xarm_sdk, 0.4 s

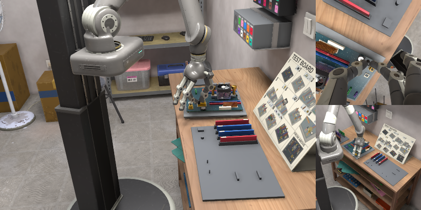R 402 131 89, 0 0 -100, -74 -67 0, 6, tips 0 -15 175, 30 95 176, 0 14 178, -30 95 176. Base. Camera 713 -1104 717, -33 83 -46, 94 34 -7
arm.set_servo_cartesian([401.8, 131.2, 88.6, -180.0, -0.1, -47.6])
arm.set_gripper_position(35)
arm.move_thumb(0.0, -15.2, 175.4)
arm.move_index(30.3, 94.9, 176.1)
arm.move_middle(0.0, 14.3, 177.7)
arm.move_ring(-30.3, 95.1, 176.4)
base.move(0.0, 0.0, 0.0)

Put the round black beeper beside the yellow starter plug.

arm.set_servo_cartesian([350.3, 188.3, 78.4, -180.0, 0.2, -43.3])
arm.set_gripper_position(0)
arm.move_thumb(0.0, -4.4, 170.5)
arm.move_index(30.3, 94.6, 176.2)
arm.move_middle(0.0, -3.8, 169.1)
arm.move_ring(-30.3, 95.2, 176.3)
